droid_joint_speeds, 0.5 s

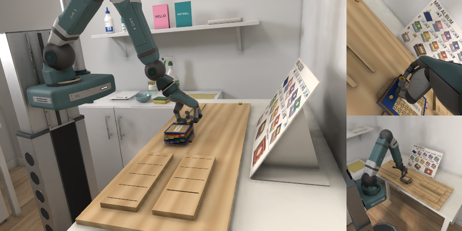R joints -20 36 127 -17 0, 498 176 57, -5 -2 -100, 94 35 -5, 5, tips 20 33 106, 19 60 109, 6 45 69. Torso joints 723. Base. Camera 992 -649 414, -53 79 -31, 84 53 -9

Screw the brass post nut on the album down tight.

[0.00, 0.00, 0.00, 0.00, 0.00, 0.93, -0.029, 0.000, 0.001, 0.024, -0.003, 0.000, 0.000, 0.000, 0.000, 0.000, 0.000, 0.000, 0.000]
